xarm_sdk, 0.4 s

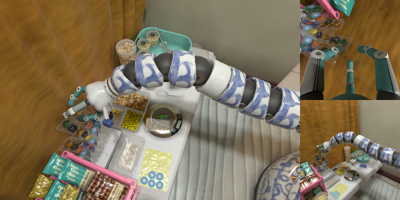R 938 438 581, 47 72 -50, 62 13 77, 44, tips 0 -30 147, 26 15 146, -26 15 147. Camera 570 471 1185, 32 -32 -89, -74 -67 -3
arm.set_servo_cartesian([938.4, 437.7, 581.4, 122.9, -22.9, 132.7])
arm.set_gripper_position(264)
arm.move_thumb(0.0, -30.1, 146.7)
arm.move_index(26.1, 14.9, 146.4)
arm.move_middle(-25.7, 15.3, 146.9)

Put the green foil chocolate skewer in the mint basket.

arm.set_servo_cartesian([941.5, 444.2, 573.0, 122.5, -22.6, 132.4])
arm.set_gripper_position(265)
arm.move_thumb(0.0, -29.7, 146.6)
arm.move_index(26.6, 15.4, 146.4)
arm.move_middle(-25.7, 15.4, 146.8)
